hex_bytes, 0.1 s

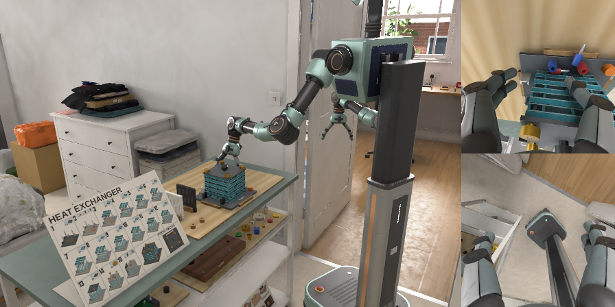R 588 632 1995, 0 100 -1, 99 0 -13, 126, tips 0 -80 143, 12 78 144, -12 79 144. L -38 669 1625, -23 97 -12, 80 11 -59, 77, tips 0 52 146, 12 -41 146, -12 -43 147. Base. Camera 759, -1 33 94, 100 3 0

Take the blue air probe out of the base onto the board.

80080080080080080000080080080080080080080080080080A83D7EE7EF8158048948007D480B80082A80180082A801800800800
